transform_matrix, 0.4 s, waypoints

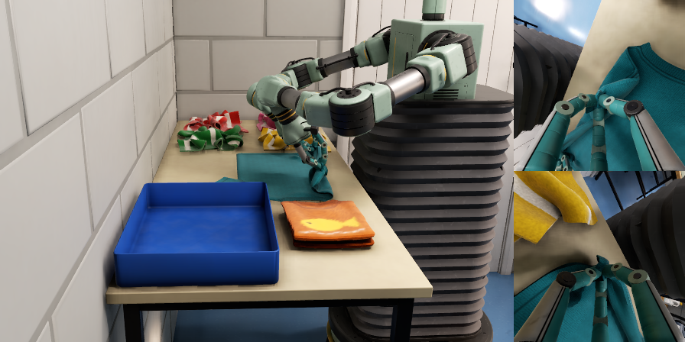R 344 -118 39, -70 -2 -71, -36 88 32, 3, tips 0 -5 146, 9 6 145, -9 8 146. L 369 167 73, -54 -2 -84, 45 83 -31, 2, tips 0 6 146, 7 -7 147, -9 -7 146. Base. Camera 619 1540 506, -6 -95 -31, -100 6 1
right matrix: -0.617 -0.359 -0.700 0.344 -0.482 0.876 -0.024 -0.118 0.622 0.323 -0.714 0.039; gripper: 0.003; thumb: 0.000 -0.005 0.146; index: 0.009 0.006 0.145; middle: -0.009 0.008 0.146
left matrix: -0.707 0.454 -0.542 0.369 0.551 0.834 -0.021 0.167 0.442 -0.314 -0.840 0.073; gripper: 0.002; thumb: 0.000 0.006 0.146; index: 0.007 -0.007 0.147; middle: -0.009 -0.007 0.146
base: 0.000 0.000 0.000

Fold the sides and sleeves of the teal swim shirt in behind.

right matrix: -0.571 -0.335 -0.750 0.351 -0.479 0.877 -0.027 -0.117 0.667 0.344 -0.661 0.037; gripper: 0.043; thumb: 0.000 0.027 0.120; index: -0.025 -0.014 0.112; middle: 0.029 -0.016 0.108
left matrix: -0.662 0.422 -0.620 0.395 0.550 0.835 -0.020 0.166 0.509 -0.354 -0.784 0.051; gripper: 0.047; thumb: 0.000 -0.027 0.120; index: -0.030 0.018 0.107; middle: 0.028 0.016 0.109
